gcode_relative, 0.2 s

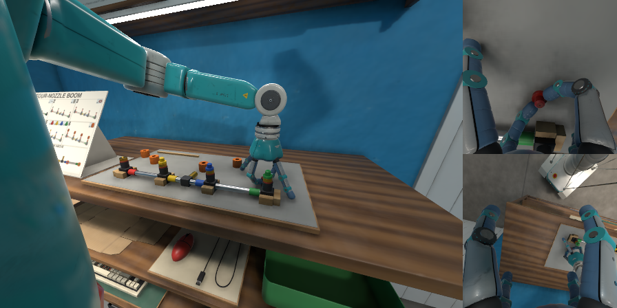R 418 -21 360, 0 0 -100, 0 100 0, 126, tips 0 -73 123, 72 0 123, 0 72 123, -72 0 123. L 462 285 20, 0 1 -100, 99 -13 0, 15, tips 0 15 111, 90 0 113, 0 -13 111, -88 0 115. Base. Head 47 19. Camera 141 68 232, 64 69 -33, 73 -68 0

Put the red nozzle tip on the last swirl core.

T2 G91 G1 X-0.2 Y-0.2 Z21.2 A0.0 B0.0 C0.0 S0.0
T2 M100 (index) -3.1 0.0 1.5
